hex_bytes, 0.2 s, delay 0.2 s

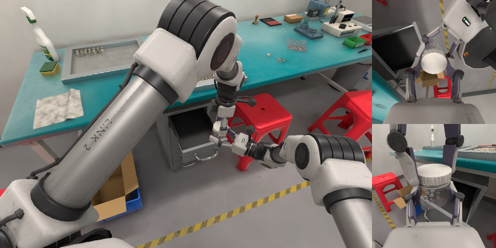R 123 595 487, -85 0 53, 53 -1 85, 57. L 133 548 480, 0 100 0, 3 0 -100, 56. Camera 1327, 0 74 67, 100 0 0

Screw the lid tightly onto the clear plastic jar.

7F98007FE7FA8078058118008008008017FDA8D841
